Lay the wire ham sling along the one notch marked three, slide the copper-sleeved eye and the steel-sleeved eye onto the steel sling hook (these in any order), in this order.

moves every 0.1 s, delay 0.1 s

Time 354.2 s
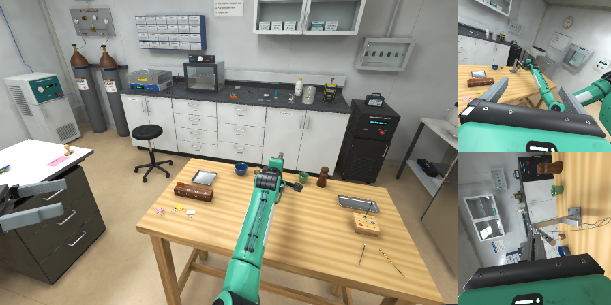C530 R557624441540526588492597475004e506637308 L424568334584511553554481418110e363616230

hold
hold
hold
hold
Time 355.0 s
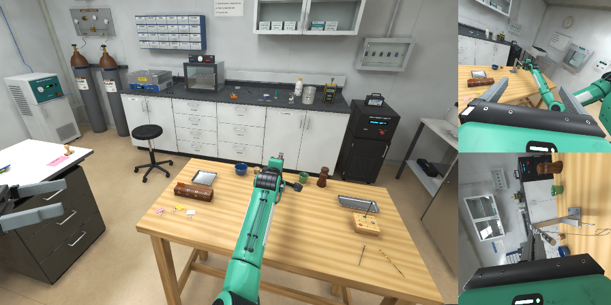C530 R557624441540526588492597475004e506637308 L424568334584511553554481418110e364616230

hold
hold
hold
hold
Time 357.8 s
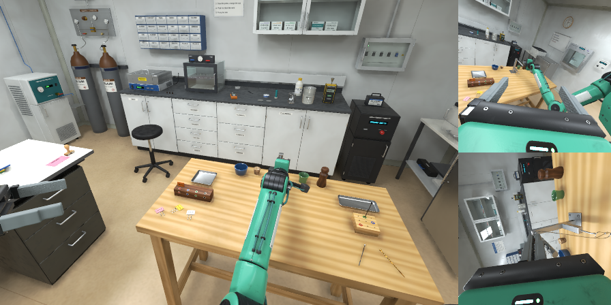C530 R562624440540526588492597475004e510639309 L424568334584511553554481418110e364616230

R504499500
R503499501
R503500502
R502500503
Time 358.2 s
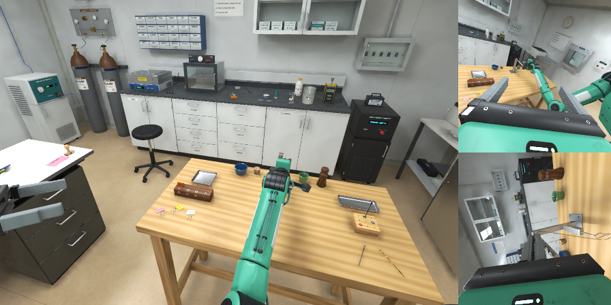C530 R564624441540526588492597475004e510640309 L424568334584511553554481418110e363616230

R502499503
R502498504
R503498504
R503498505
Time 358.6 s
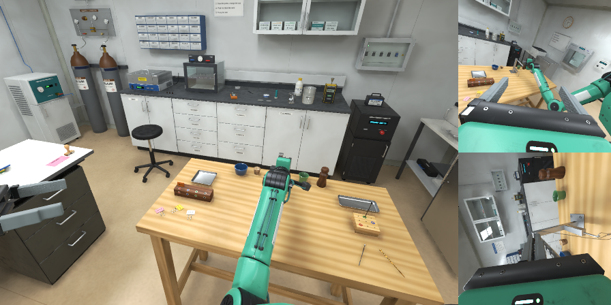C530 R564624443540526588492597475004e511639311 L424568334584511553554481418110e363616230

R503498505
R502498505
R502499505
R502499504
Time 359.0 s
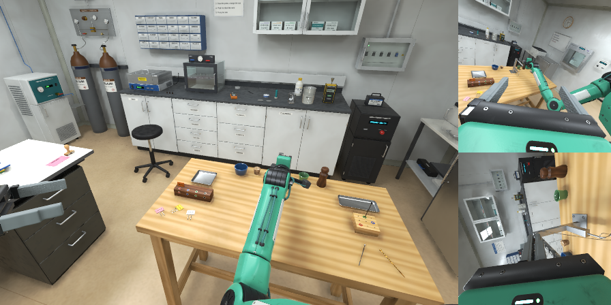C530 R565623445540526588492597475004e512638314 L424568334584511553554481418110e363616230

R502499502
hold
hold
hold
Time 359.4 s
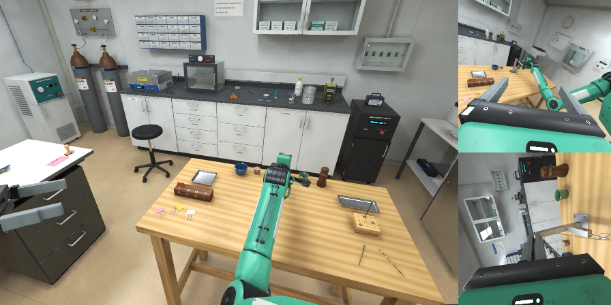C530 R565623446540526588492597475004e513637314 L424568334584511553554481418110e363616230

hold
hold
hold
hold
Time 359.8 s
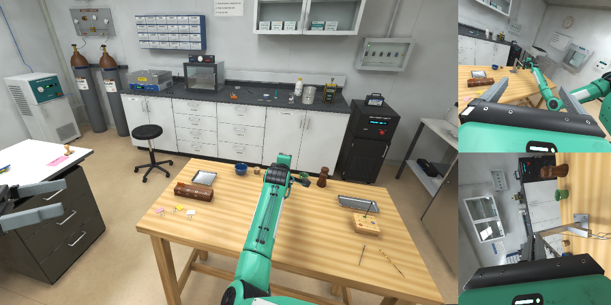C530 R565623446540526588492597475004e513637314 L424568334584511553554481418110e363616230

hold
hold
hold
hold
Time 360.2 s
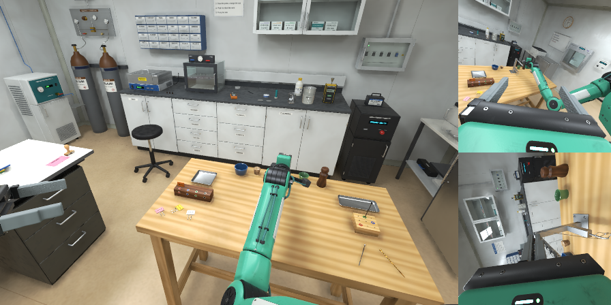C530 R565623446540526588492597475004e513637314 L424568334584511553554481418110e363616230

hold
R501499500
hold
hold
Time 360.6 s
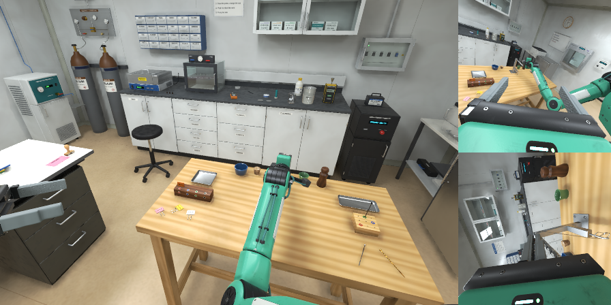C530 R565623446540526588492597475004e513637314 L424568334584511553554481418110e363616230

R496498501500498494500
R487495504500495484500
R483495506498493478500
R484495505496493476500
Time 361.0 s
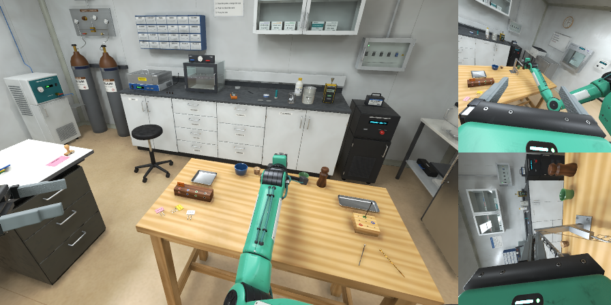C530 R561623448539521590508596474004e514639314 L424568334584511553554481418110e363616230

R487496503494493476500
R488498502493494476500
R490498502493494476500e520508501
R490499502493494476500e521508501
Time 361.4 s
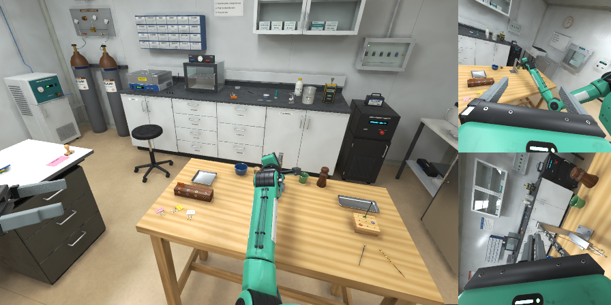C530 R556621450537516591544584467004e520642312 L424568334584511553554481418110e363616230

R491501502492495476500e519506502
R489503502492495476500
R489504502491495476500
R490506502491496476500
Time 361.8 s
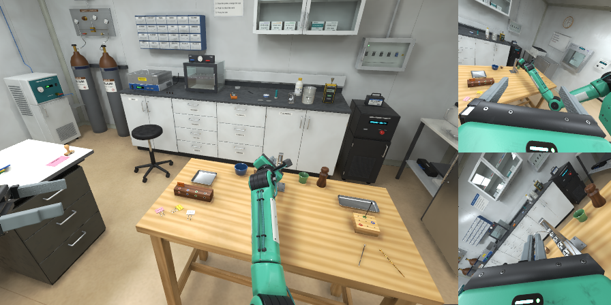C530 R550623451535515592575554462004e530646312 L424568334584511553554481418110e363616230

R490507502491496476500
R490508502491496476500
R490509502490496477500
R490512502490497477500
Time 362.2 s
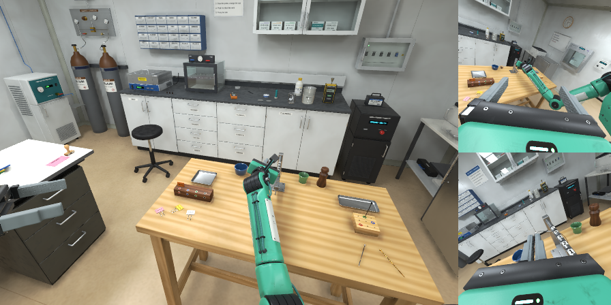C530 R546627453536516592590519462004e535647314 L424568334584511553554481418110e363616230

R490516502490497477500
R491519503489497477500
R494520502489497479500
R497520501489498483500
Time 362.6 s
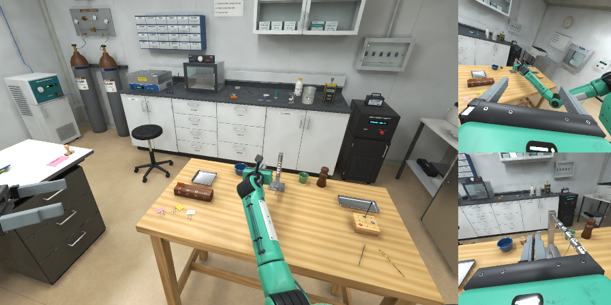C530 R542634454538518591592482465004e539646315 L424568334584511553554481418110e363616230

R499521500490499486500
R501520499491500488500
R501515498493500492500
R500506499496500496500
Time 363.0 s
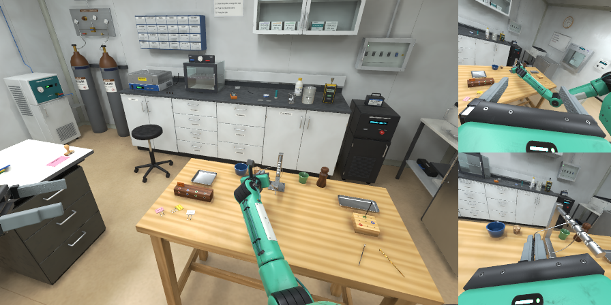C530 R542642454541523588587462469004e540646316 L424568334584511553554481418110e363616230

hold
hold
R501501498
R503508494497499499500
R506515490494498497500
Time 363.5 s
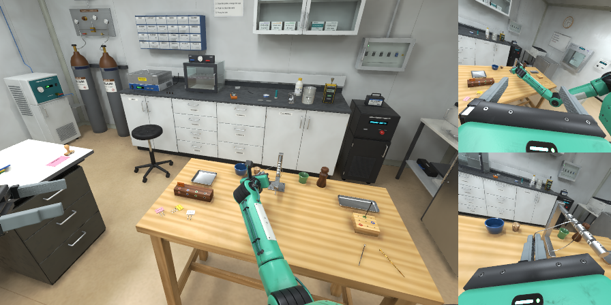C530 R542644454542524588587460470004e540647315 L424568334584511553554481418110e363616230

R508516488494498496500
R508513488495499497500
R508512487495499498500
R508510487496499498500
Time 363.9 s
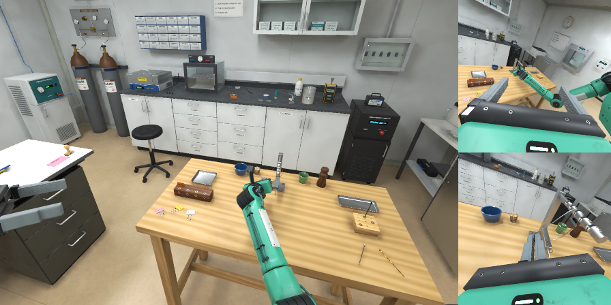C530 R545649450541529587585454475004e543649312 L424568334584511553554481418110e363616230

R509509487497499499500
R509508489497499499500
R509507491
R509506493498499500500
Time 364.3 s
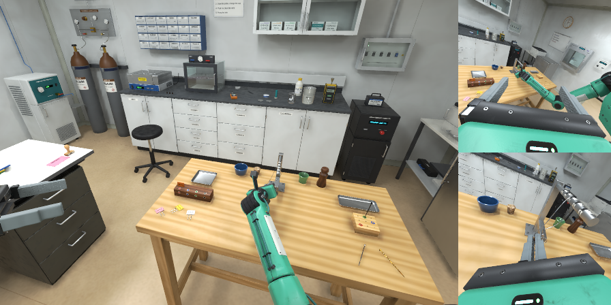C530 R548653445540532586584451479004e546652308 L424568334584511553554481418110e363616230

R509507493498499500500
R509506494499499500500
R506505496499499500500
hold
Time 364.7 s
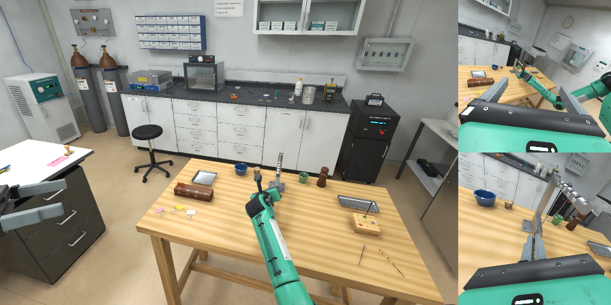C530 R552655442539533586584450481004e550654305 L424568334584511553554481418110e363616230

hold
hold
R502503501
R503503504
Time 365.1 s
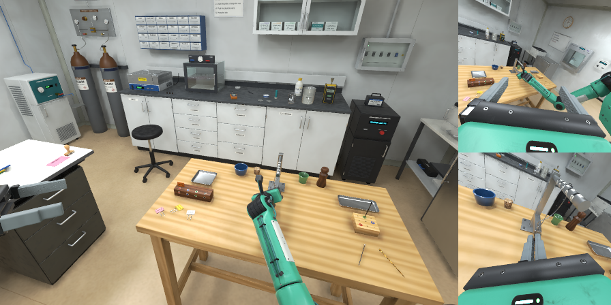C530 R552655442539533586584450481004e550654305 L424568335584511553554481418110e363616230

R503502506500500501500
R503501507501499501500
R503500508503498501500
R503499509504497501500
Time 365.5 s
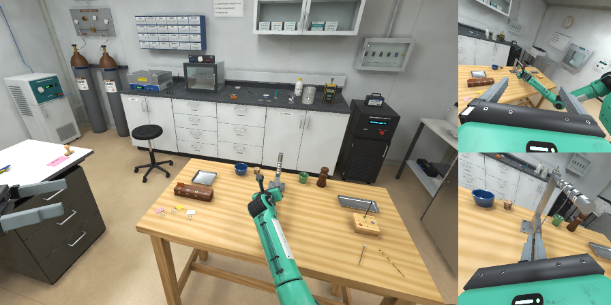C530 R553656444538532587585450481004e550653306 L424568334584511553554481418110e363616230

R503498509506497501500
R503497508506497501500
R502498505
hold
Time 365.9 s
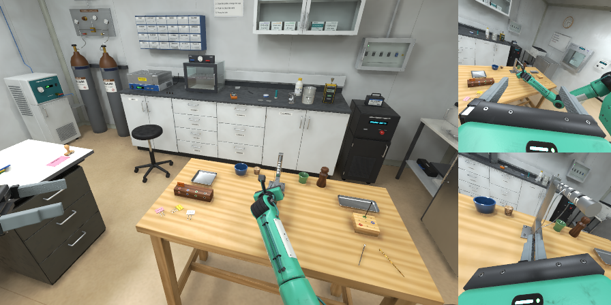C530 R554655448534526590586452481004e552652307 L424568334584511553554481418110e363616230

R501499500501500500500
R501499499
hold
hold
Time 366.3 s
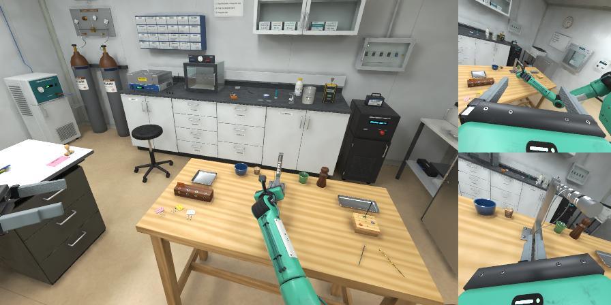C530 R554655449534524591586453481004e552652307 L424568334584511553554481418110e363616230

R500497500
R500495501500500500510
R500496501500500500504
R500498500500500500508
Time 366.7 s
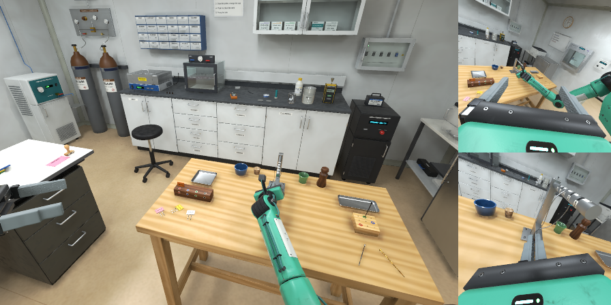C530 R554654449534524591586453481004e552652308 L424568334584511553554481418110e363616230

hold
hold
hold
R501498499500500500507
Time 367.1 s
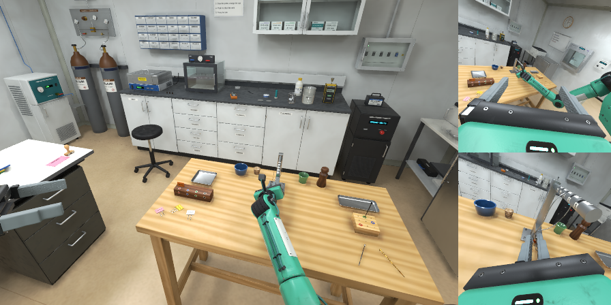C530 R554654449534524591586452481012e552652308 L424568334584511553554481418110e363616230

hold
R501499499500500500507
hold
R500498497
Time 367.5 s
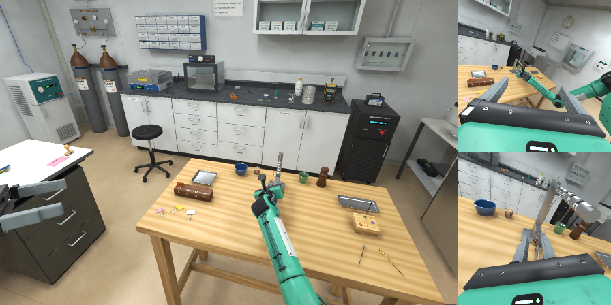C530 R554654449534525591586452481026e552652308 L424568334584511553554481418110e363616230

R497496490e502503495
R494494482
R493493478
R491492479500500501506
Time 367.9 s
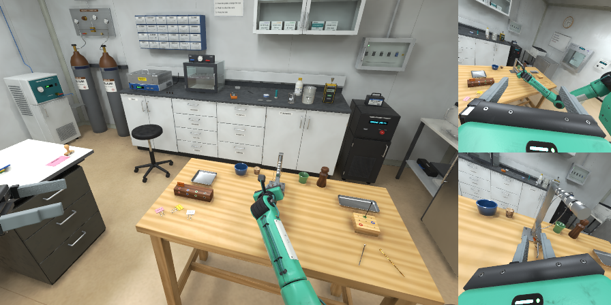C530 R552652444534525591586452481026e553654303 L424568334584511553554481418110e363615230

R489488480498503502500
R486482481497506504512
R480476483495509506500
R477471485492511508512
